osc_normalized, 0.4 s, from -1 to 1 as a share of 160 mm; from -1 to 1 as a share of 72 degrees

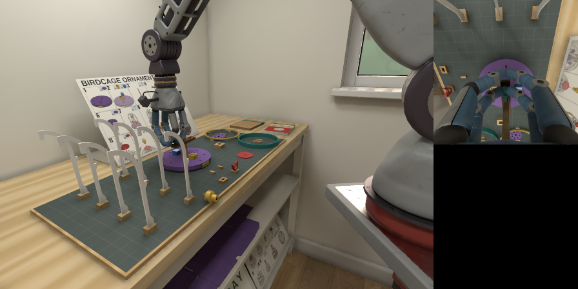R 741 -351 896, -1 0 -100, 81 -59 -1, 0, tips 19 -6 146, 18 7 146, -18 8 147, -18 -11 147. Base. Camera 641 311 1105, -4 -94 -33, -100 5 -2

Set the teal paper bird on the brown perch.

[0.000, 0.000, 0.000, 0.000, 0.000, 0.000, 0.89, 0.000, -0.065, 0.002, 0.000, 0.056, 0.004, 0.000, 0.074, 0.009, 0.000, -0.056, 0.008, 0.000, 0.000, 0.000]
